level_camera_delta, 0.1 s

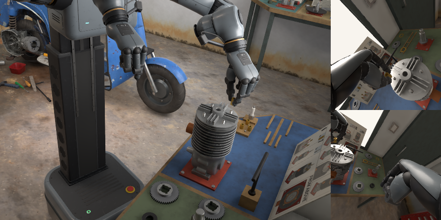R -44 411 779, 7 99 -11, 53 -13 -83, 0, tips 24 44 81, 23 47 124, 6 44 75, -13 41 67. L 244 487 823, -1 100 0, -54 -1 84, 1, tips 17 -34 124, 24 -57 125, 6 -45 63, -14 -43 56. Base. Camera 755, 5 55 83, 100 -9 0

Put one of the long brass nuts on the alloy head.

R500500500t500500499i500500500m500499500r500500500 L500507499499496499499t503489497i499510496m500500500r500500500 B500500500
